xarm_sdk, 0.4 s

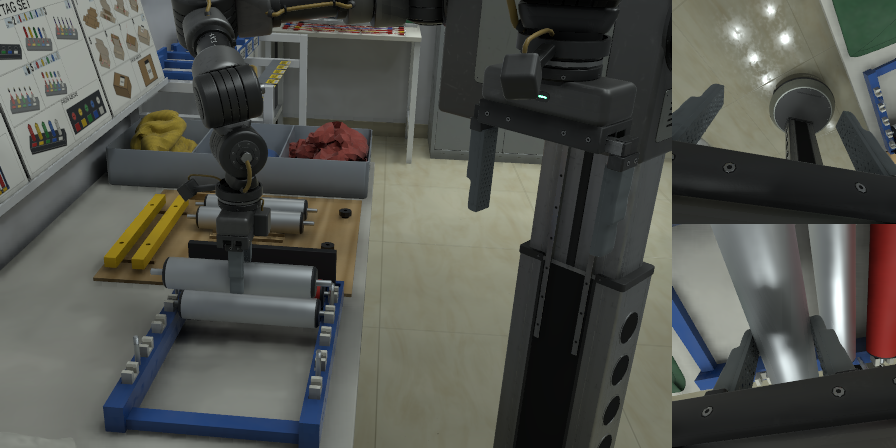R 476 -259 150, 0 0 -100, -74 -67 0, 49. L 565 287 452, 0 0 -100, 0 -100 0, 110. Base. Camera 1097 598 691, -64 -66 -39, -73 68 3
right.set_servo_cartesian([476.0, -258.9, 149.8, 180.0, 0.0, -47.8])
right.set_gripper_position(381)
left.set_servo_cartesian([564.6, 287.1, 451.9, -180.0, 0.1, 0.0])
left.set_gripper_position(850)
base.move(0.0, 0.0, 0.0)

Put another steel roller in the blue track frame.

right.set_servo_cartesian([475.1, -258.6, 95.0, 180.0, 0.0, -47.8])
right.set_gripper_position(306)
left.set_servo_cartesian([564.0, 287.3, 452.3, -180.0, 0.0, 0.0])
base.move(0.0, -0.2, 0.0)
